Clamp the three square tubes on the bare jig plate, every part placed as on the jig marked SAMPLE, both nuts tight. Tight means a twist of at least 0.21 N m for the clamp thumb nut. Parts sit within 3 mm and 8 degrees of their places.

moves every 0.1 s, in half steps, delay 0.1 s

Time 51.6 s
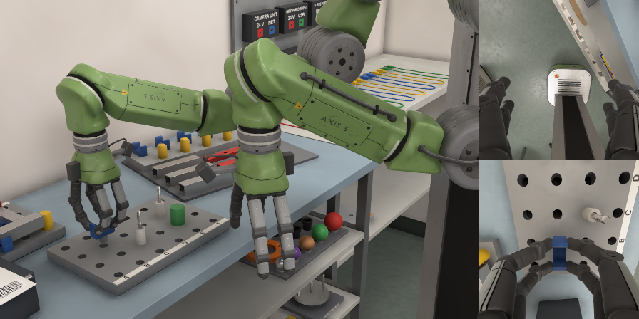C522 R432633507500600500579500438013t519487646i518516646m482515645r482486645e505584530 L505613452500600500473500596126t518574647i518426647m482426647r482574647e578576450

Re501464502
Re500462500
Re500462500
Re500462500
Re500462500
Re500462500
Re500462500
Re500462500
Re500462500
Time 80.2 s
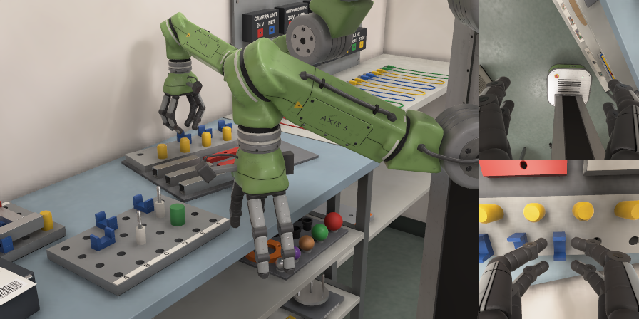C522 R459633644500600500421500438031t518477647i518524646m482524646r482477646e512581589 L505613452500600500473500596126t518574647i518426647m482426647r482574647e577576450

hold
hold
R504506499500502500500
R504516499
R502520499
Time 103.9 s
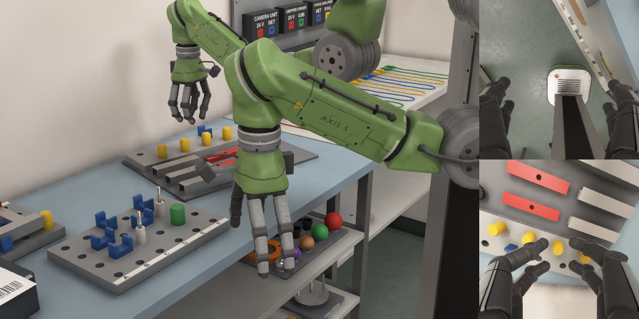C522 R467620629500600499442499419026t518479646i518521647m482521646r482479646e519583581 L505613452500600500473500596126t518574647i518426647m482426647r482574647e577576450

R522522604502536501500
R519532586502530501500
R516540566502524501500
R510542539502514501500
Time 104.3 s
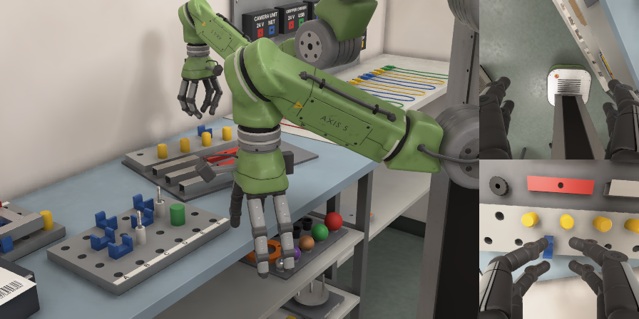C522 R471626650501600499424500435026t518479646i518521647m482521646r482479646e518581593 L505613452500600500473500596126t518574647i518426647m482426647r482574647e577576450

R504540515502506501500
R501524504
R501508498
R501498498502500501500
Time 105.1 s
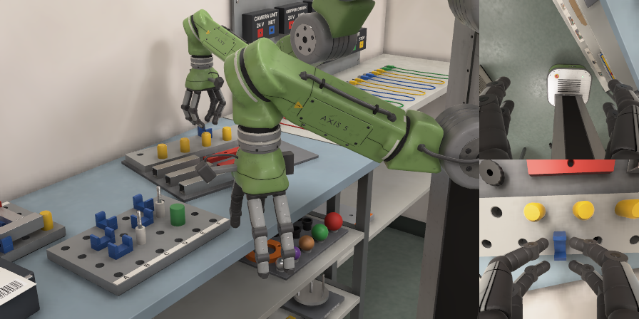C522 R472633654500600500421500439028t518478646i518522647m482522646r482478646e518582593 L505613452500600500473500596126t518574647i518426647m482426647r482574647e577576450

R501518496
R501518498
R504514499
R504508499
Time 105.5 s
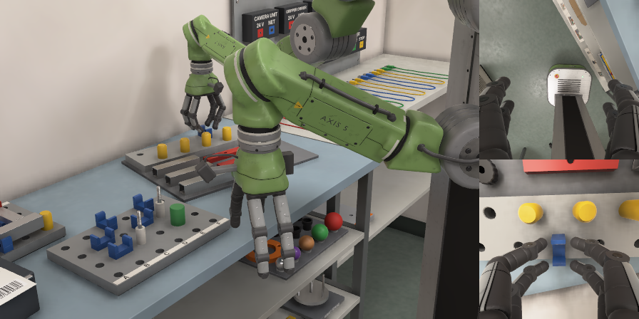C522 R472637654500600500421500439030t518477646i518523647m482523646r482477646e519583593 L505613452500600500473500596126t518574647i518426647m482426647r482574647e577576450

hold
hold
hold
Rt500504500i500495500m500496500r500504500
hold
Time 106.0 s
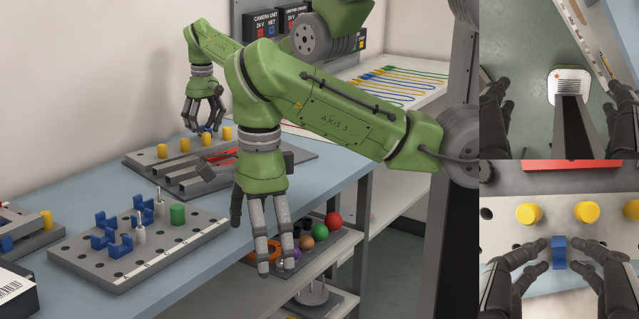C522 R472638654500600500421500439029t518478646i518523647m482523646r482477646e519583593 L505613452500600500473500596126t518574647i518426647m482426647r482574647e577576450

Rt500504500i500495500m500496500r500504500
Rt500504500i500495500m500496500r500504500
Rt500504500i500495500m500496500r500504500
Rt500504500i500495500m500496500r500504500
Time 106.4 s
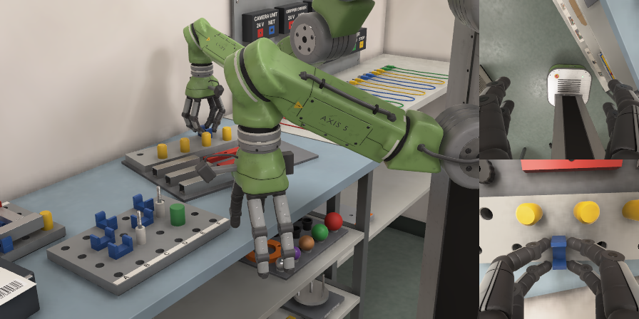C522 R472638654500600500421500439018t518483646i518517647m482518646r482482646e519583593 L505613452500600500473500596126t518574647i518426647m482426647r482574647e577576450

Rt500499500i500500499m500495500r500504500
Rt500505498i500491496m500493497r500507497
Rt500518492i500473487m500475488r500525488
Rt500529485i500460476m500462476r500539476
R502490499t500532481i500457471m500458472r500543471
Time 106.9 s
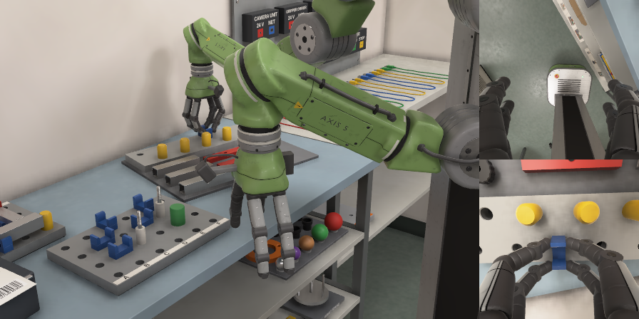C522 R472638654500600500421500439014t518484646i518514646m482515646r482485646e519583593 L505613452500600500473500596126t518574647i518426647m482426647r482574647e577576450

R502476499r500542472
R501458496t500531482
R500446494500498500500
R491438482500492500500
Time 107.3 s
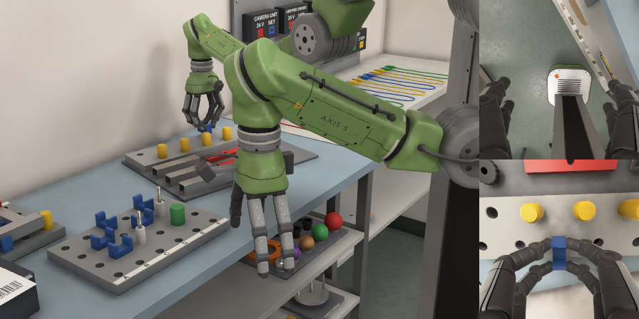C522 R472632654500600501421500439013t518485645i518514646m482515645r482485645e518582593 L505613452500600500473500596126t518574647i518426647m482426647r482574647e577576450

R478438465500486500500
R463446442500478500500
R451456420500468500500
R444466407498462501500
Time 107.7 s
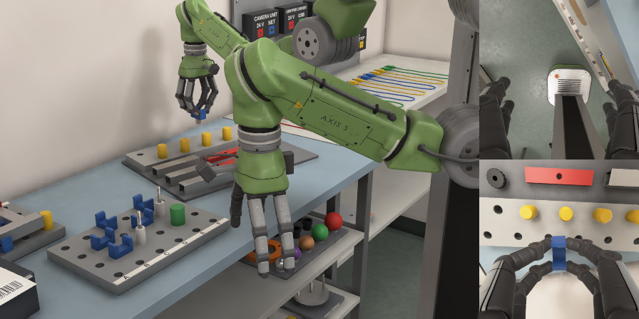C522 R465620645499600501429500429013t518485646i518514646m482515645r482485645e515580588 L505613452500600500473500596126t518574647i518426647m482426647r482574647e577576450

R440474402498462499500
R443482397498460499500
R446486394500458500500
R452490393500458500500
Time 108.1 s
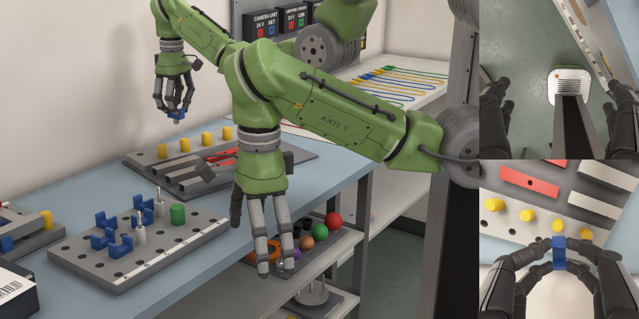C522 R453616624500600501453500412013t518485646i518514646m482515645r482485645e510579578 L505613452500600500473500596126t518574647i518426647m482426647r482574647e577576450

R458492391498456501500
R466496389498456501500
R471496386498456501500
R481498383498456501500
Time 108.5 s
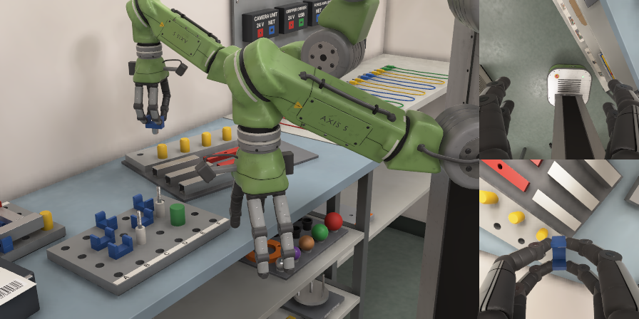C522 R443615601499600501484501401013t518485645i518514646m482515645r482485645e508579567 L505613452500600500473500596126t518574647i518426647m482426647r482574647e577576450

R489498383498456501500
R499498382500456500500
R508498384500456500500
R516498384498456499500
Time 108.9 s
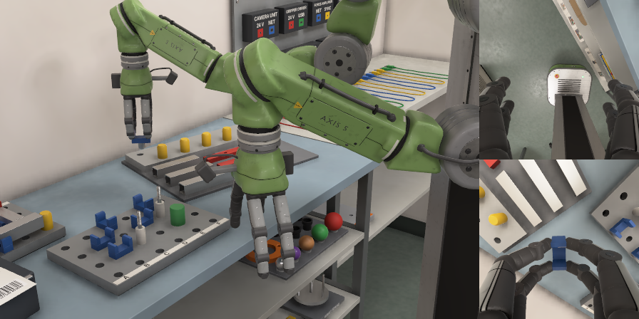C522 R441615575499600501517501401013t518485645i518514646m482515645r482485645e512580556 L505613452500600500473500596126t518574647i518426647m482426647r482574647e577576450

R522498384498456499500
R529500386498458501500
R534502387498458501500
R539506390499460498500
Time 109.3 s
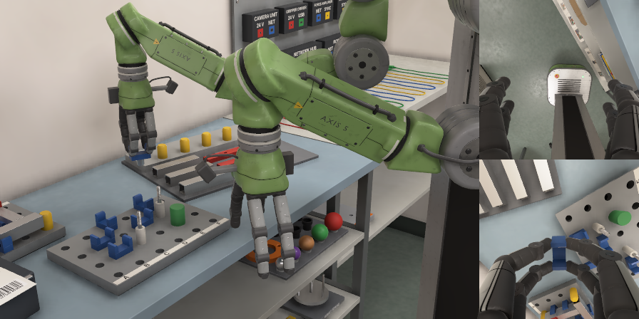C522 R445615550499600500547501412013t518485645i518514646m482515645r482485645e519581546 L505613452500600500473500596126t518574647i518426647m482426647r482574647e577576450

R541510391499460498500
R542520395498462499500
R542530404498466501500
R534544427498474501500
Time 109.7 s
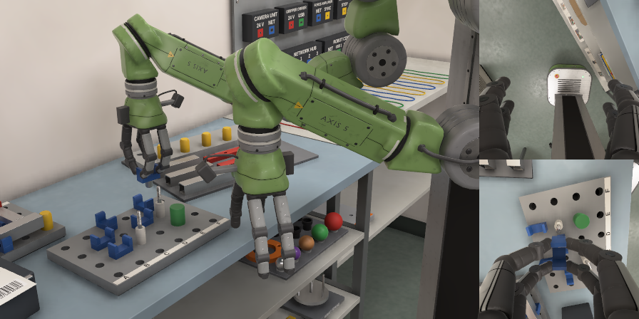C522 R453618527499600500571501429013t518485645i518514646m482515645r482485645e525585539 L505613452500600500473500596126t518574647i518426647m482426647r482574647e577576450

R521556455498484499500
R509558479498492499500
R505550495
R502534501
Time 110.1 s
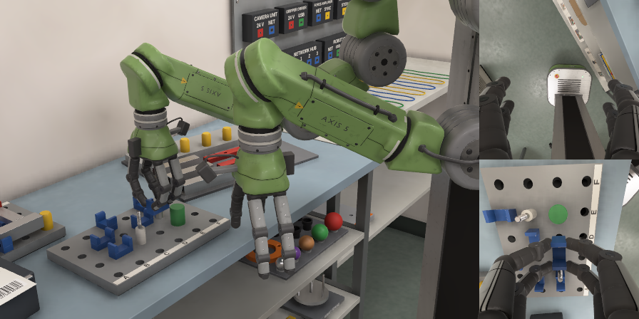C522 R457630518500600500578500438013t518485645i518514646m482515645r482485645e528593538 L505613452500600500473500596126t518574647i518426647m482426647r482574647e577576450

hold
hold
hold
Ri500458473
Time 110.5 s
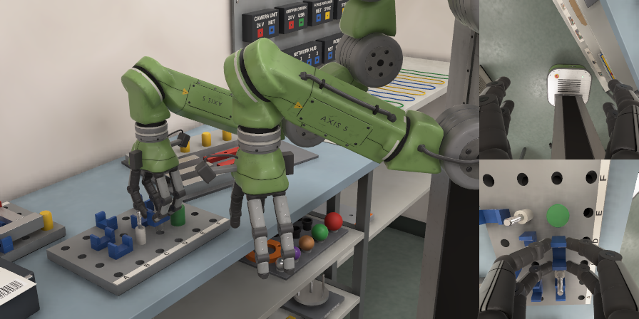C522 R457633519500600499578500438013t518485645i518514646m482515645r482485645e528594538 L505613452500600500473500596126t518574647i518426647m482426647r482574647e578576450

hold
hold
R501500502
hold
hold
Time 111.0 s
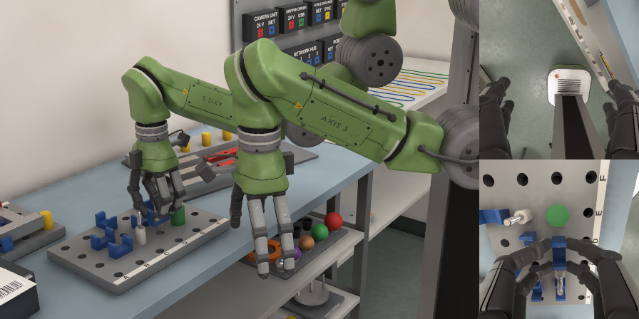C522 R457633519500600499578500437013t518485645i518514646m482515645r482485645e528594538 L505613452500600500473500596126t518574647i518426647m482426647r482574647e577576450

hold
R504500501500498500500
R504502501
R504504501
R502504501
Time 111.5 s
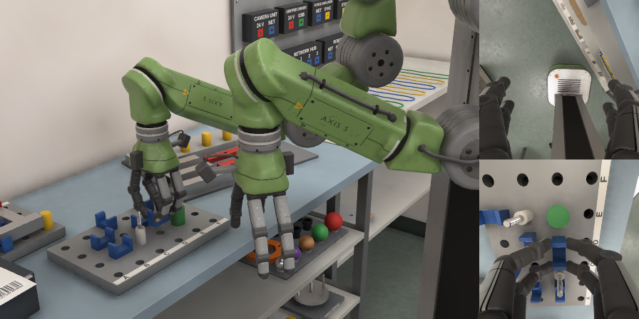C522 R457634519500600499579500438013t518485645i518514646m482515645r482485645e529594538 L505613452500600500473500596126t518574647i518426647m482426647r482574647e577576450

R502506501
R502510501
R502520499
R502524499
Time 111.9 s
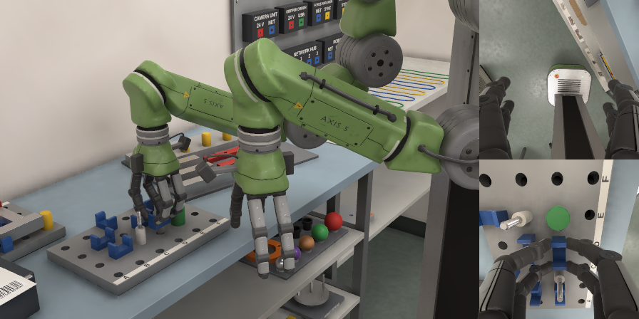C522 R457636519500600499579500438013t518485645i518514646m482515645r482486645e529595539 L505613452500600500473500596126t518574647i518426647m482426647r482574647e577576450

R502518501
hold
hold
hold
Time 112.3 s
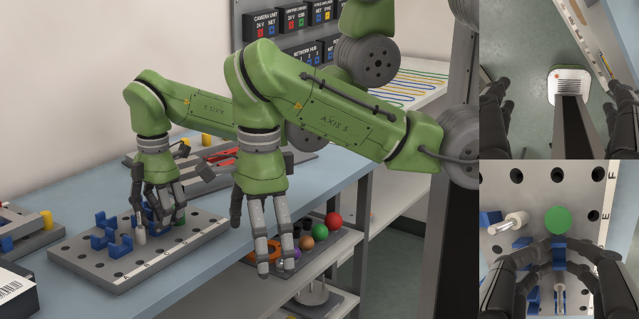C522 R457639519500600499579500438013t518485645i518514646m482515645r482486645e529597539 L505613452500600500473500596126t518574647i518426647m482426647r482574647e577576450

hold
Rt500524488i500466482m500467482r500533481
Rt500508497i500487496m500488496r500513496
Rt500499500i500500501m500500501r500500501
Rt500499500i500501500m500501500r500499500
Rt500499499i500501499m500501499r500499499
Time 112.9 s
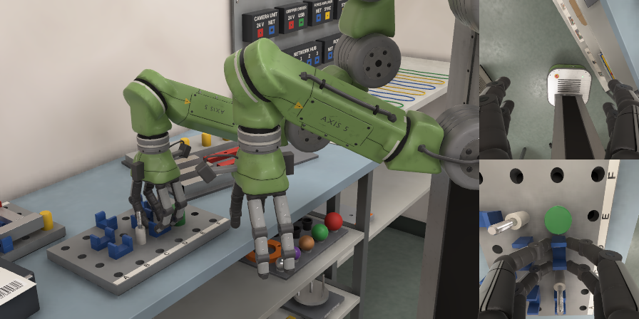C522 R457639519500600499579500438017t518483646i518516647m482516647r482484647e529597539 L505613452500600500473500596126t518574647i518426647m482426647r482574647e577576450

Rt500498500i500501499m500501499r500498499
R502500499t500497499i500503499m500503499r500497499
Rt500497500
Rt500499500i500503500m500502500r500498500
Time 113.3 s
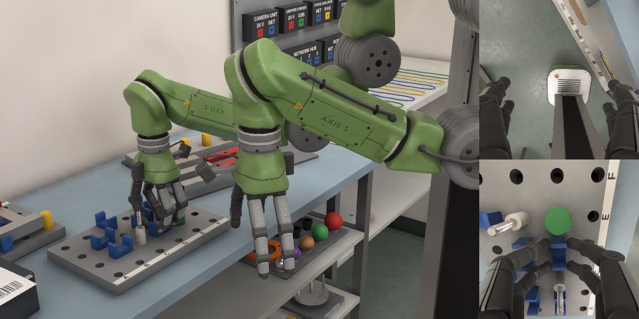C522 R457639519500600499579500438021t518481645i518518646m482519646r482481645e530597539 L505613452500600500473500596126t518574647i518426647m482426647r482574647e577576450

Rr500498501
R502496501
R502484501i500501500
R502468499t500499500m500501500
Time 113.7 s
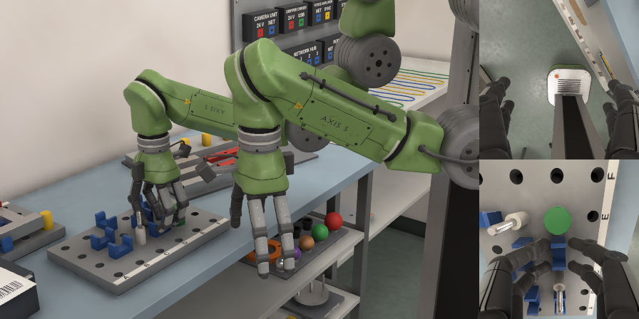C522 R457638519500600499579500438024t518480646i518520646m482520646r482479646e529596539 L505613452500600500473500596126t518574647i518426647m482426647r482574647e577576450

R500452500t500498501i500501501m500502501r500499501
R501442504
R499438525499506498500i500501500r500499500
R493440550499512498500
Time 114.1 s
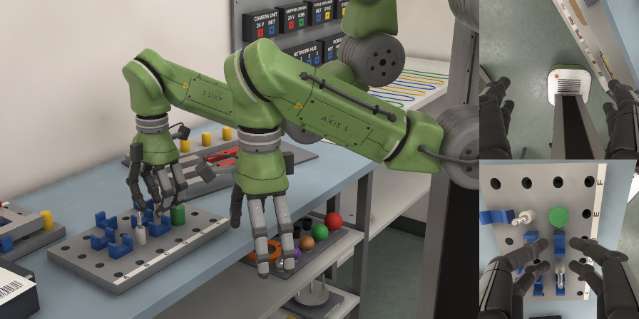C522 R457626521500600499578499437027t518478647i518521647m482522647r482478647e528590539 L505613452500600500473500596126t518574647i518426647m482426647r482574647e577576450

R488452578500516500500
R487466597502522499500
R486478608502524499500
R483486612502526499500
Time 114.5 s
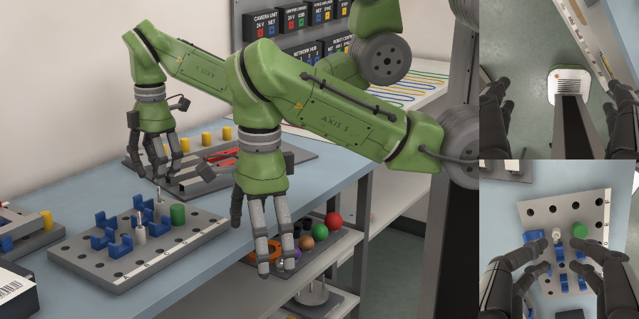C522 R454618540500600499567499426028t518478647i518522646m482522647r482478646e526584544 L505613452500600500473500596126t518574647i518426647m482426647r482574647e577576450

R481492615502526499500
R481494615502526499500
R483498614502526499500
R483500614502526501500
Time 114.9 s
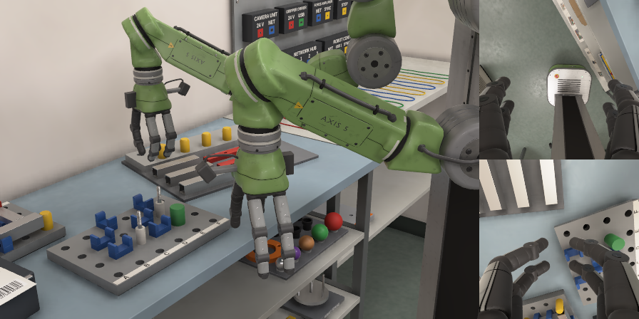C522 R450618565501600499552499414028t518478647i518522646m482522647r482478646e521582552 L505613452500600500473500596126t518574647i518426647m482426647r482574647e577576450

R483500614502526501500
R485500614502526501500
R485504612502526501500
R483510612502526501500
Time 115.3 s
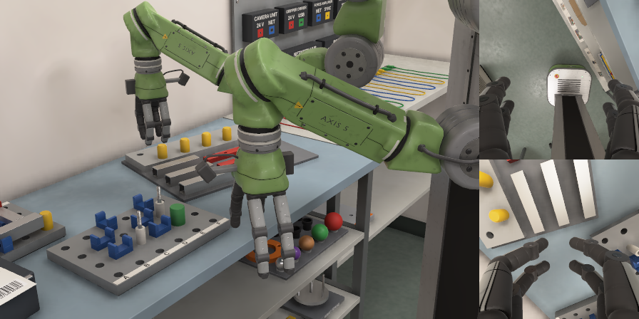C522 R447618590501600499534499406028t518478647i518522646m482522647r482478646e514581563 L505613452500600500473500596126t518574647i518426647m482426647r482574647e578576450

R484516608502524501500
R485524599502524501500
R488534580502520501500
R491540558502514501500
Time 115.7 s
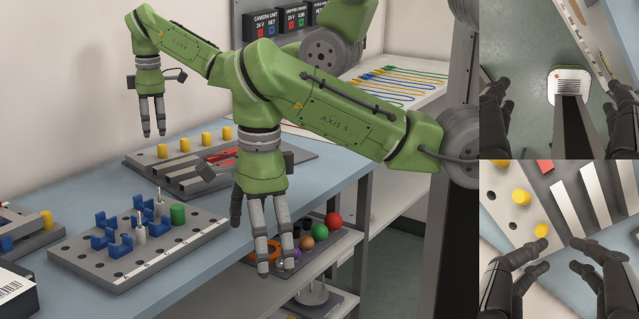C522 R443624612501600499518499402028t518478647i518522646m482522647r482478646e507580574 L505613452500600500473500596126t518574647i518426647m482426647r482574647e578576450

R496542532502508501500
R499536513
R501522502
hold
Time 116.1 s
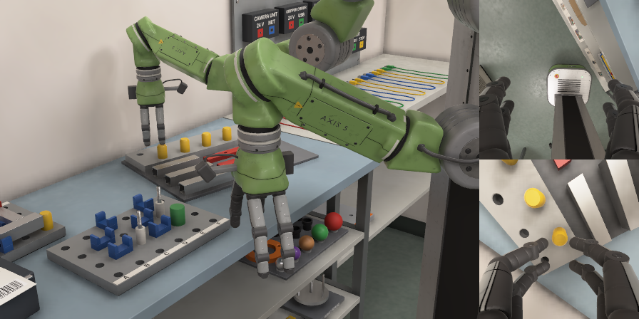C522 R443632617501600499514499401028t518478647i518522646m482522647r482478646e507582576 L505613452500600500473500596126t518574647i518426647m482426647r482574647e578576450

hold
hold
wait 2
R503498495
hold
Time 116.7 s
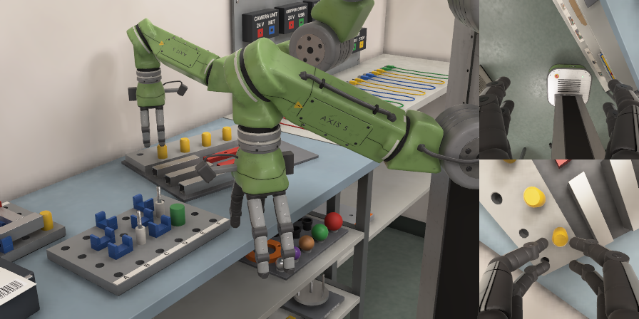C522 R443632616501600500514500401028t518478647i518522646m482522647r482478646e507582576 L505613452500600500473500596126t518574647i518426647m482426647r482574647e578576450

hold
hold
R502506499501502502500t500496500i500504500m500504500r500496500
R501516498
R501522498r500497500
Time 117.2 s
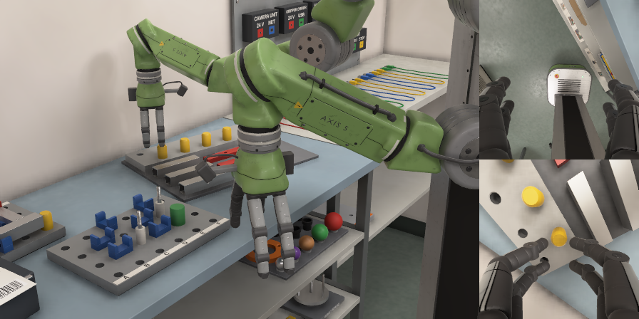C522 R443633616500600500513500401031t518476647i518523646m482523647r482477647e507583576 L505613452500600500473500596126t518574647i518426647m482426647r482574647e578576450

R501520498
R502518499
R502512499
hold
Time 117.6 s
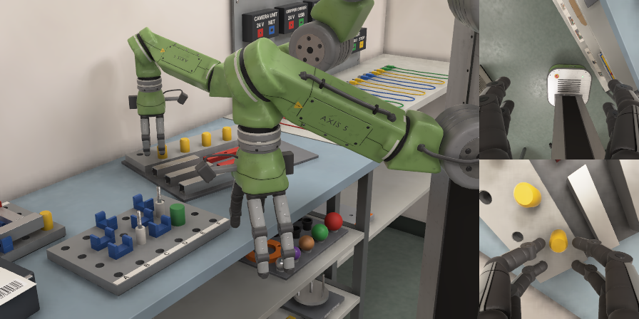C522 R442638616500600500513500401035t518474647i518526646m482526647r482475647e507584575 L505613452500600500473500596126t518574647i518426647m482426647r482574647e578576450

hold
hold
Rt500505500i500495500m500495500r500505500
Ri500491500
Rt500505500i500496500m500495500r500505500
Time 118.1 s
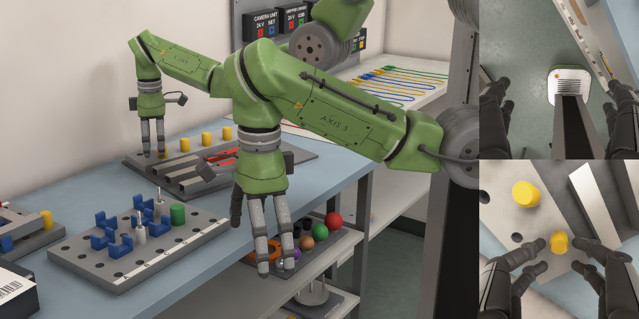C522 R442638616500600500513500401028t518478647i518522646m482523647r482478647e508584575 L505613452500600500473500596126t518574647i518426647m482426647r482574647e578576450

Rt500505500i500496500m500495500r500505500
Rt500505500i500496500m500495500r500505500
Rt500509497i500486496m500487496r500513496
Rt500520491i500470486m500471486r500528486
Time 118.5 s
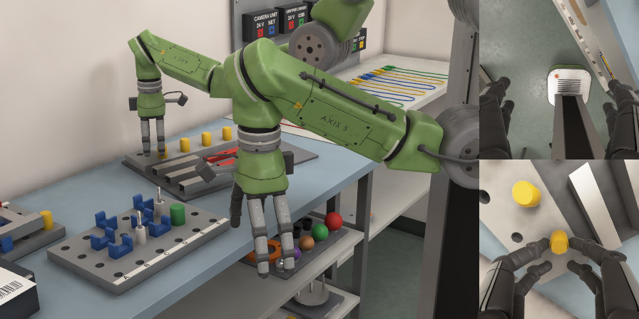C522 R442638616500600500513500401021t518482647i518519647m482516646r482484646e508584575 L505613452500600500473500596126t518574647i518426647m482426647r482574647e578576450

Rt500527485i500461476m500464478r500535478
R503490497t500522489i500467482m500479488r500521488
R503476497t500521490i500469485m500484492r500516492
R501460496t500519492i500472487m500487494r500513494
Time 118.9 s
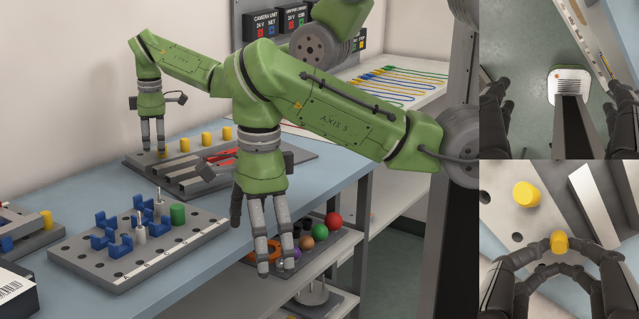C522 R442636616500600500513500401018t518483646i518517646m482505641r482495641e508584575 L505613452500600500473500596126t518574647i518426647m482426647r482574647e578576450

R500446492500498500500t500518493i500473489m500488495r500512495
R497446472500492500500t500516494i500475490m500490496r500510496
R489458443500486500500t500515495i500477491m500492497r500508497
R482472418500480500500t500513495i500481493m500495498r500505498
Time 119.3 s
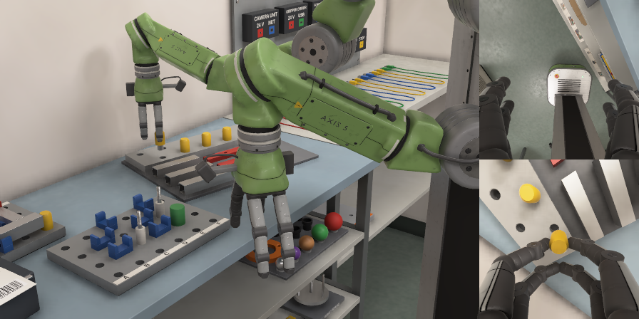C522 R441626610499600500519500402019t518482647i518517647m482506643r482494642e507582573 L505613452500600500473500596126t518574647i518426647m482426647r482574647e578576450

R477480401500474500500t500510496i500485494m500498499r500502499
R475488391498472499500t500508497i500489496m500501500r500499500
R473494387498472499500t500506498i500491497m500504501r500496501
R473498387500472500500t500505498i500493498m500505502r500495502
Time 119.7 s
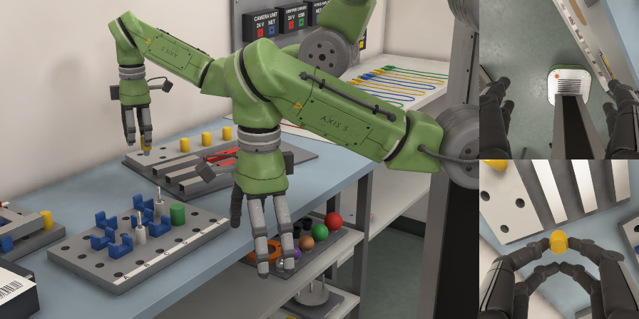C522 R435624587500600500538500407020t518482647i518518647m482508643r482492643e505582563 L505613452500600500473500596126t518574647i518426647m482426647r482574647e577576450

R475498386500470500500i500493498
R475496386498470501500t500507498i500491497m500501501r500500501
R473498385498472501500t500509497i500487496m500496499r500504499
R473498385498472501500t500510497i500486495m500494498r500506498
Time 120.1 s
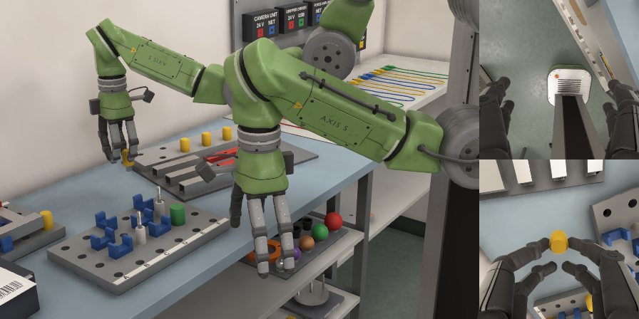C522 R428624563500600500557500418020t518482647i518518647m482510645r482490644e502582553 L505613452500600500473500596126t518574647i518426647m482426647r482574647e578576450

R475498386500472500500t500509497i500487495m500496498r500503498
R475498386500472500500t500507498i500490497m500501500r500499500
R473498387498470501500t500505498i500492497m500504501r500496501
R473496387498470501500t500504499i500494498m500505502r500495502
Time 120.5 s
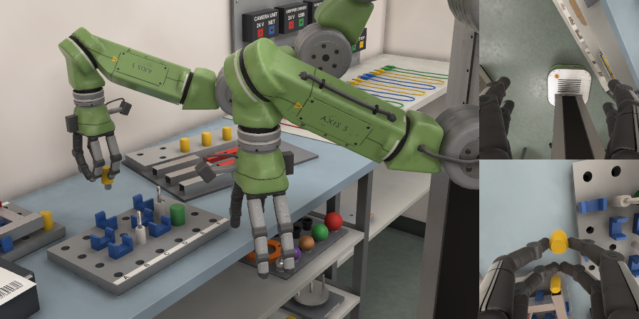C522 R422624538501600500573500432020t518482647i518518647m482508644r482492643e497579542 L505613452500600500473500596126t518574647i518426647m482426647r482574647e578576450

R475498386499472502500t500504499i500495498m500505502r500495502
R475502386499472502500t500505499i500493498m500502501r500498501
R477508392499472502500t500507498i500492498m500499500r500501500
R478514404499476502500t500506498
